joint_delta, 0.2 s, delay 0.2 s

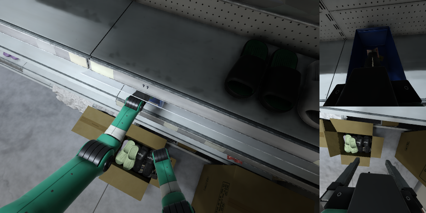R joints -40 30 25 0 -55 40, 274 27 822, 0 0 -100, 0 -100 0, 80. L joints 1 32 46 -1 -22 1, 609 210 1009, 82 2 -57, 2 -100 -1, 3. Torso joints 476. Base. Camera 251 23 1687, 33 15 -93, 41 -91 0

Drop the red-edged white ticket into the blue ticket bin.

R501500499501500499500 L502541401507547495501 B500500500
